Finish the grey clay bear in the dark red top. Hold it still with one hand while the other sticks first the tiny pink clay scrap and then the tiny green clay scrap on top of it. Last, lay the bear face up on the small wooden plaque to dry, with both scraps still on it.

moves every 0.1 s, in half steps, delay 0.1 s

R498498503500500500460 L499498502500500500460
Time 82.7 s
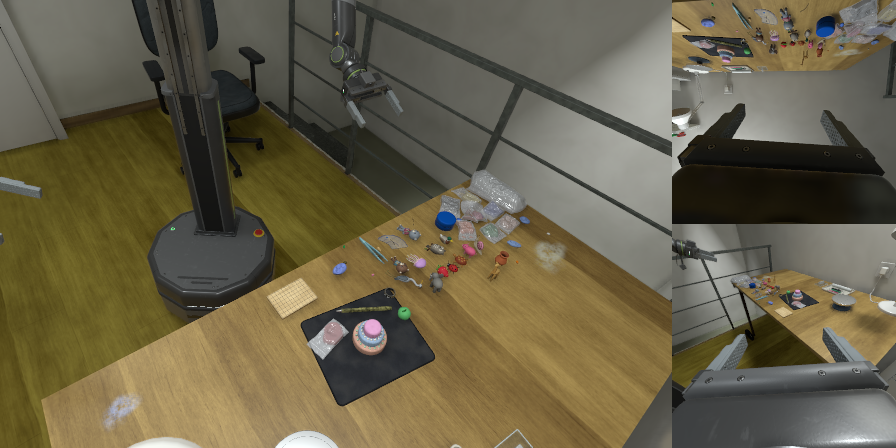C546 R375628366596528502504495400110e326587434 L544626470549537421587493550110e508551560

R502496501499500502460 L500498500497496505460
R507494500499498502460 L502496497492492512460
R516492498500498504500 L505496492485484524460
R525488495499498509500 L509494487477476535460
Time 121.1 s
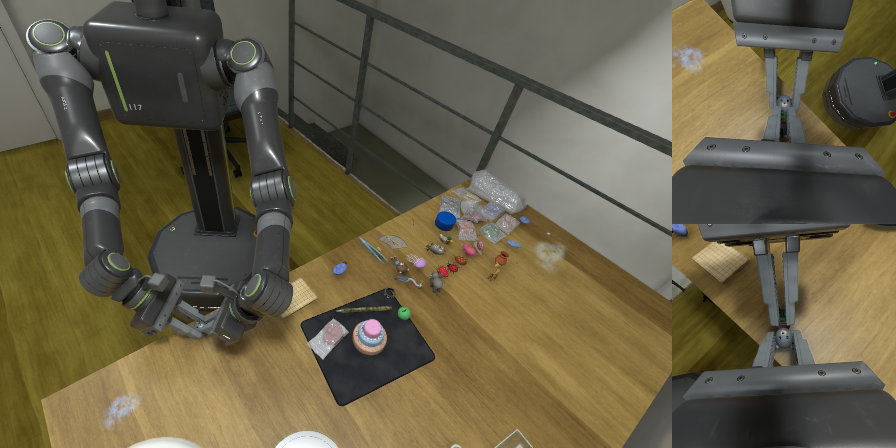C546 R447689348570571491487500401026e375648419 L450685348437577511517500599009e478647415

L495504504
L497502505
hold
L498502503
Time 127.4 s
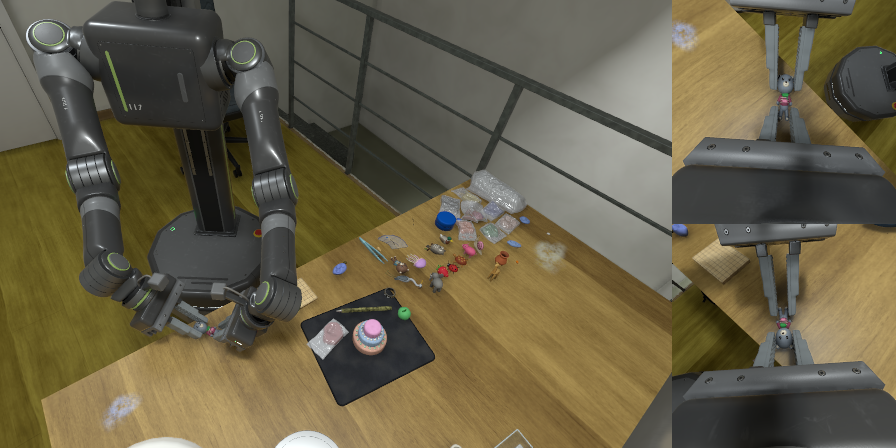C546 R447689348570571490487500401037e375648419 L456690347440580510517500598016e479644414

hold
hold
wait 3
R491492506
R481484507
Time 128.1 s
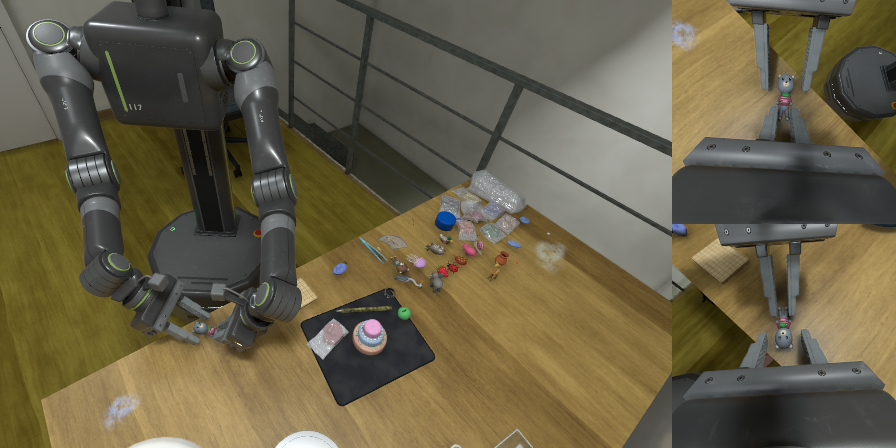C546 R447689348570571490487500401048e375649420 L456690346441580510517500598017e479644414

R467476507
R456468510
R450460511 L498494506
R447454511 L501490506
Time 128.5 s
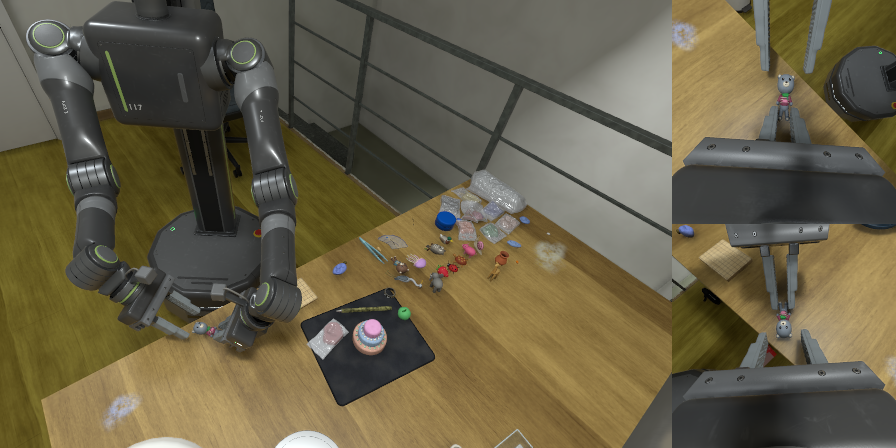C546 R439684349570571490486499401048e371655422 L456690346441580511517500598017e479644414

R446452510 L504484505
R447452509 L507480504500498500500
R452454507 L512478508500494500500
R457460508 L519478512500492500500
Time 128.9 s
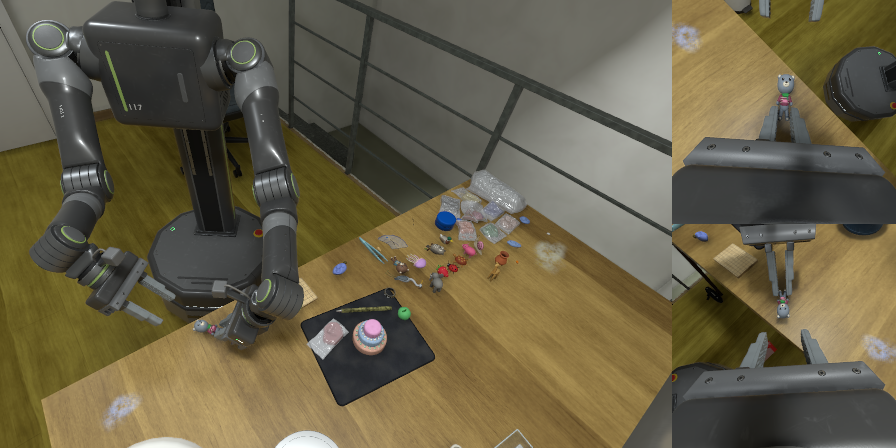C546 R428673351570571490486499401048e365658422 L457686347440580510516500599017e481645415

R469470508 L524482518500486500500
R482482505 L530486524500480500500
R491492503 L537494531500476500500
R496496502 L541498536500472500500
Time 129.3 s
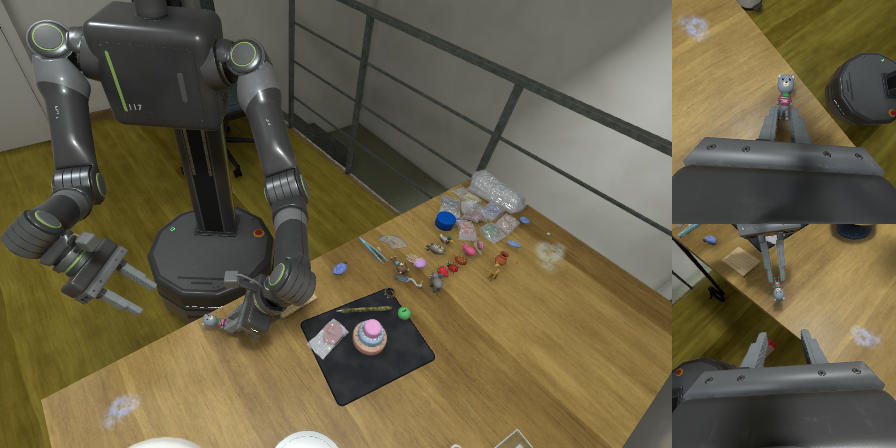C546 R422668352570571490487500401048e362658421 L464683350440580502504500600017e490652423

L540498538500470500500
L541498536499470502500
L543500537499470502500
L543500537500470500500
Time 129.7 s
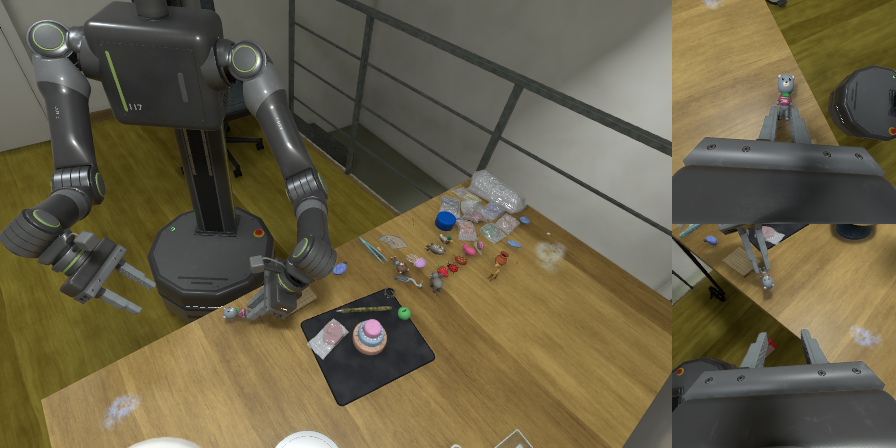C546 R422668352570571490487500401048e362658421 L474683358441580488481500598017e501660437

L544500535500470500500
L544500535500470500500
L544500535500470500500
L542500534500470500500
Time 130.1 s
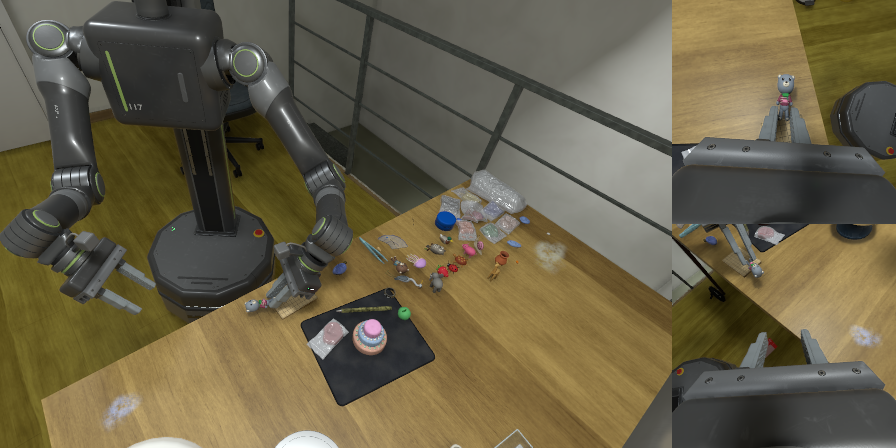C546 R422668352570571490487500401048e362658421 L484684366446580475458501591017e512662451

L539500532500472500500
L535500530500476500500
L529498526500480500500
L525498521500484500500
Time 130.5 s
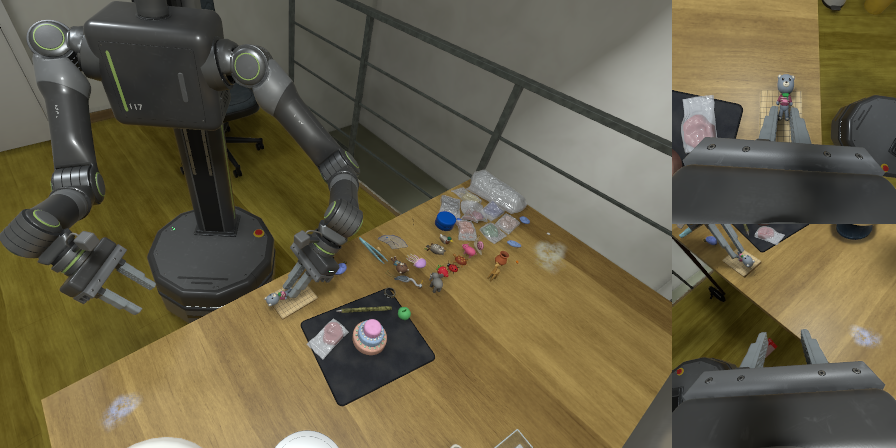C546 R422668352570571490487500401048e362658421 L493684372452580464441500580017e521660463

L518500516500488500500
L511500512500492500500
L507498507500494500500
L503498507
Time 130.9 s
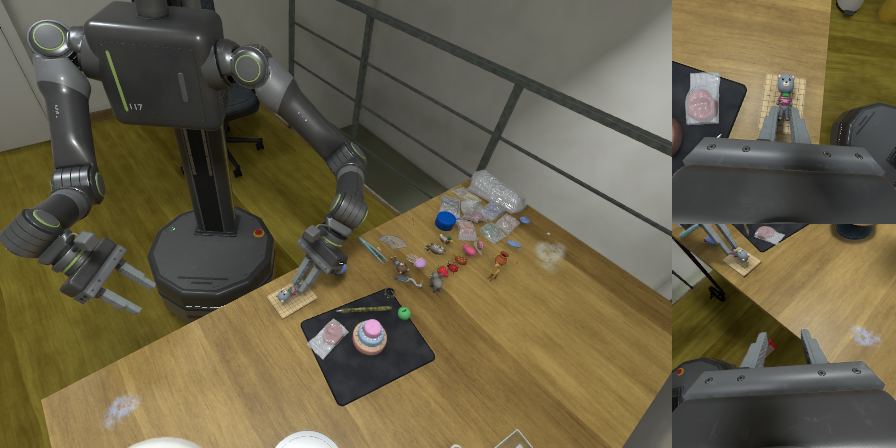C546 R422668352570571490487500401048e362658421 L497684375455580460434500575017e524658468

L501498506
hold
hold
hold
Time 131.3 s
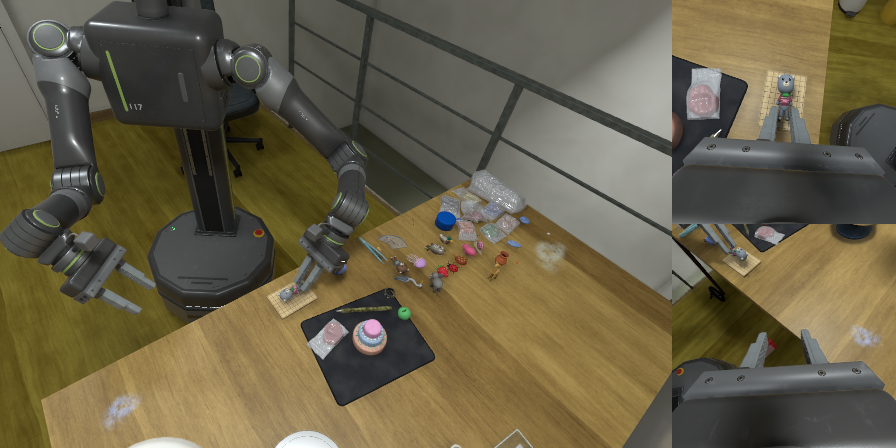C546 R422668352570571490487500401048e362658421 L497685375455580460433500575017e524658469

hold
hold
R498498499 L498498499
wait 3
L499502502498498499500
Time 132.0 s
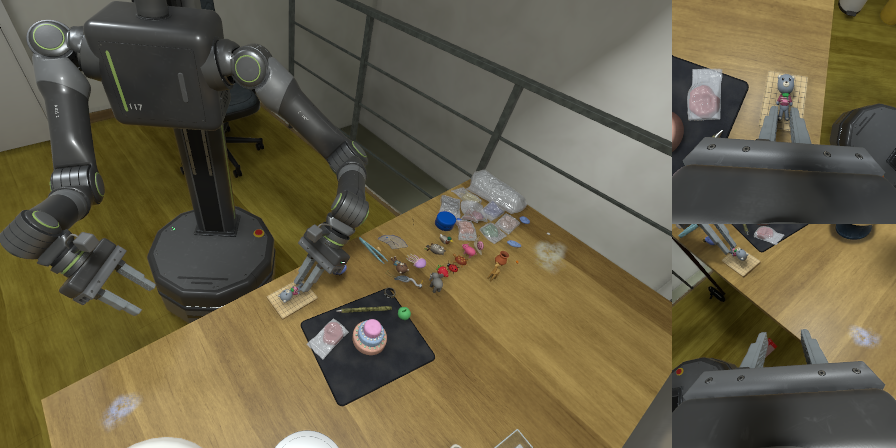C546 R422668351570571490487500401048e362658421 L497685375455580460433500575017e524658468

L499506502
L499510502499500502500
L499510502
L497506501
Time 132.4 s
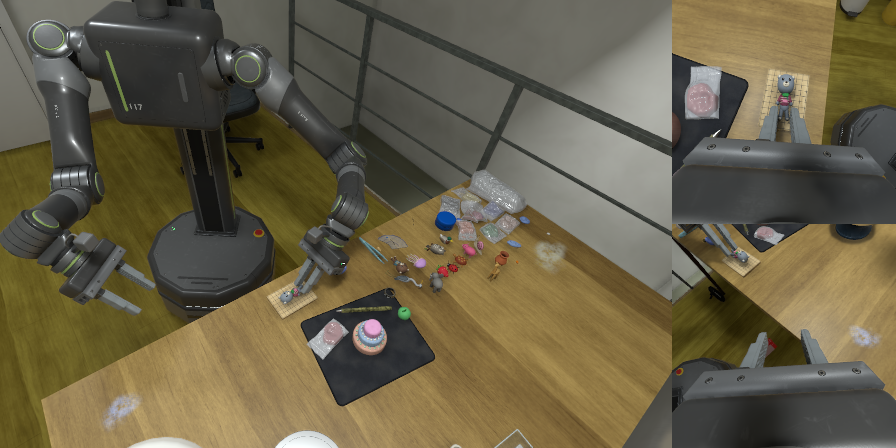C546 R422668351570571490487500401048e362658421 L497687375455579459433500574017e523659469

L497504501
hold
hold
hold
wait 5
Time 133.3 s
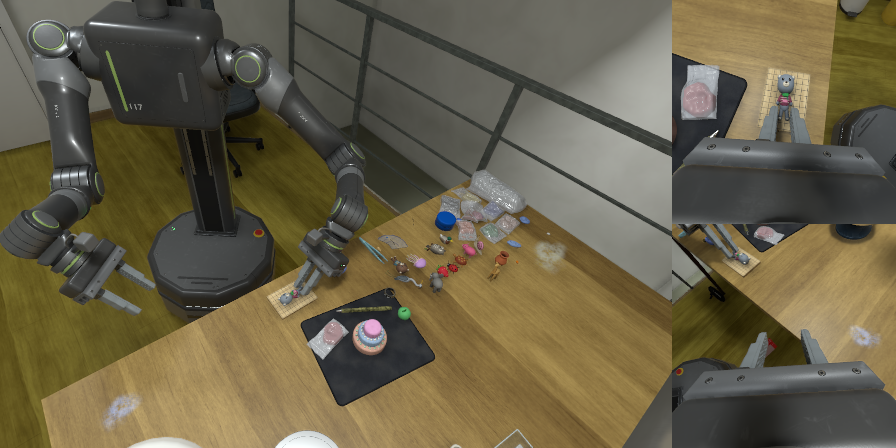C546 R422668351570571490487500401048e362658421 L497688375455579459433500574017e523660469

L499498502498500499517
hold
hold
hold
hold
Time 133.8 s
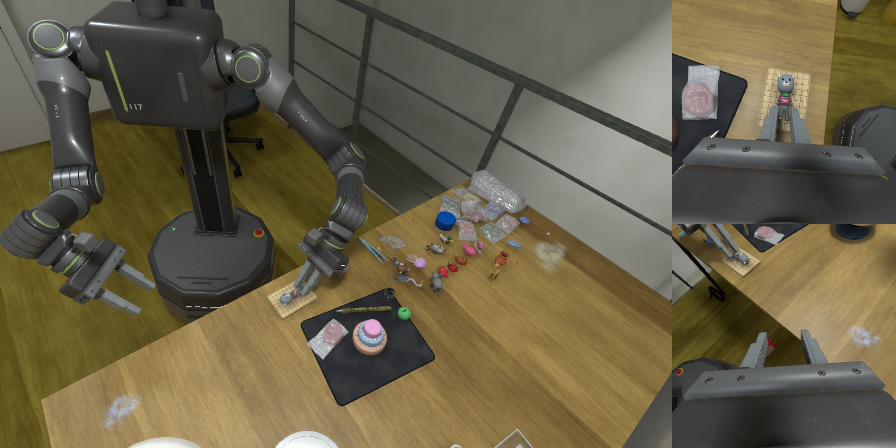C546 R422668351570571490487500401048e362658421 L497688375455579459433501574025e523660469

hold
hold
hold
L500494504
L505484508
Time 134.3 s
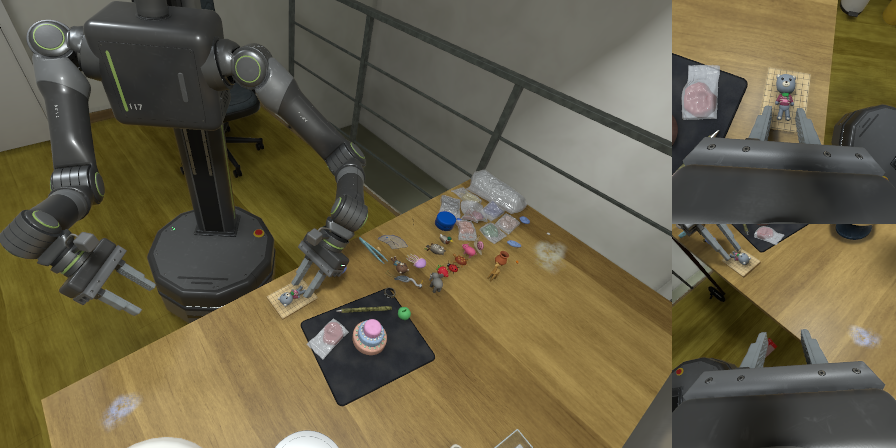C546 R422668351570571490487500401048e362658421 L497688375455579459433501574034e523660469

L510474511
L512466515
L516458520
L521450523
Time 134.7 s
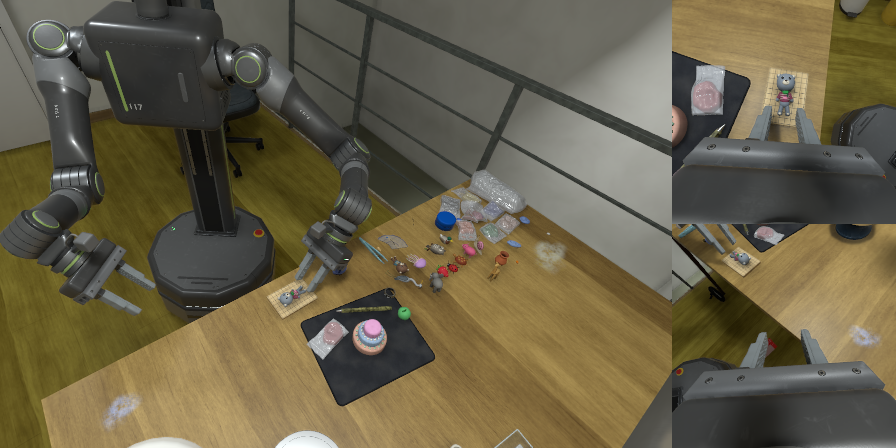C546 R422668351570571490487500401048e362658421 L500682377455579459433501574034e528654472

L524444525
L527440529502500501500
L522448526
L515464517
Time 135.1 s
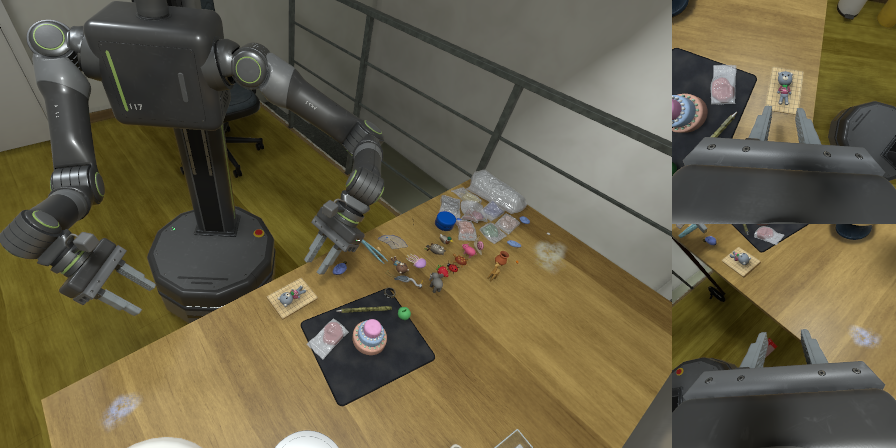C546 R422668351570571490487500401048e362658421 L506670383455580459433500574034e536640477

L508480510
hold
hold
hold
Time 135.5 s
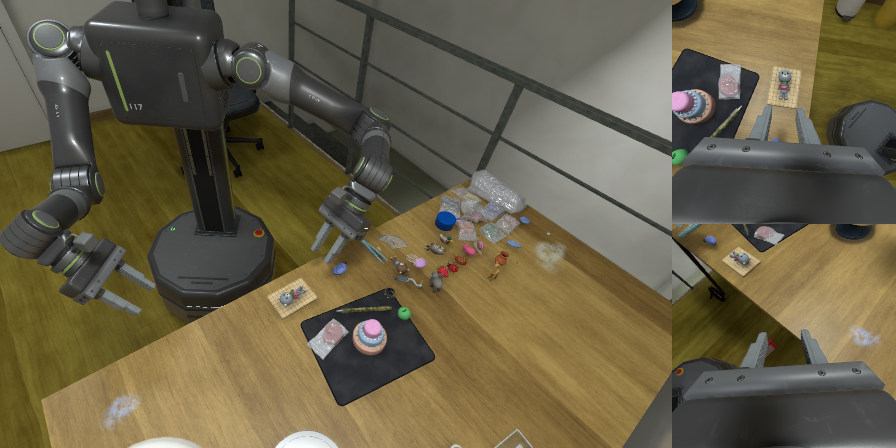C546 R422668351570571490487500401048e362658421 L507667384455579459433500574034e538637478

hold
hold
hold
hold
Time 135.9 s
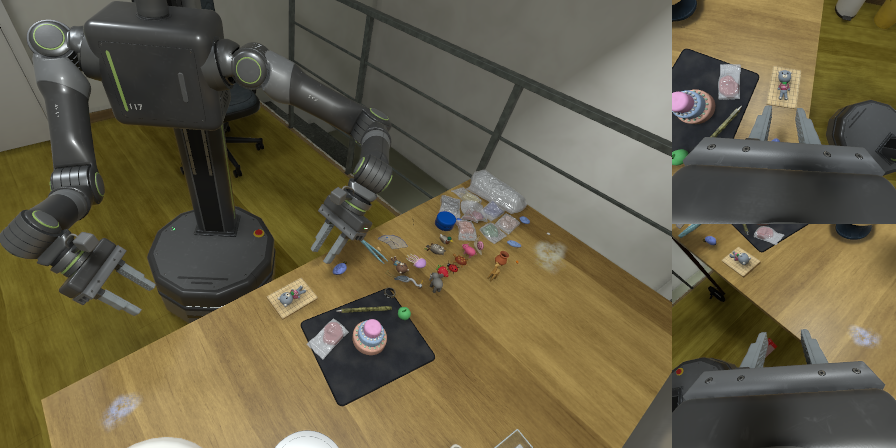C546 R422668351570571490487500401048e362658421 L507667384455579459433500574034e538637478

hold
hold
hold
hold
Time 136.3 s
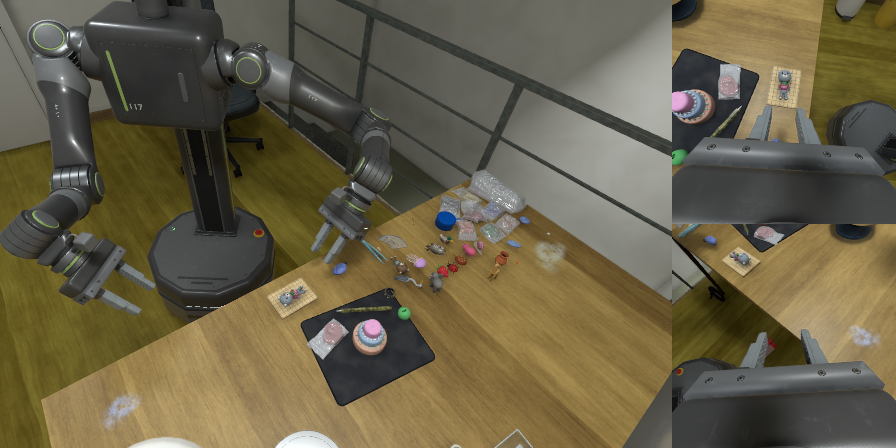C546 R422668351570571490487500401048e362658421 L507667384455579459433500574034e538637478

done
